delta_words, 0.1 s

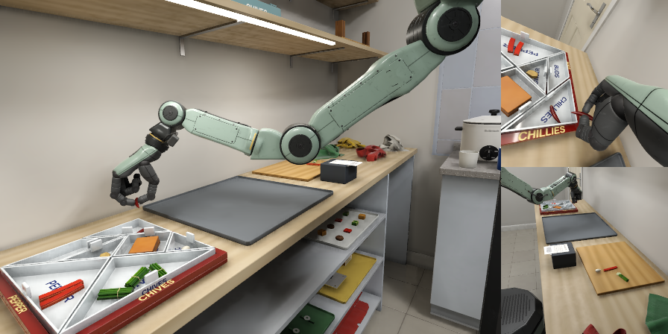R -318 256 762, 1 100 -1, -96 0 -27, 0, tips 22 42 128, 25 66 131, 8 53 79, -13 50 70. Base. Camera 333, -1 21 98, 100 4 0

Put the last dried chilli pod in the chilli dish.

R left 11 down 8 near 43 ccw 8 open 1t501503499i501496498m500500500r500500501 B500500500
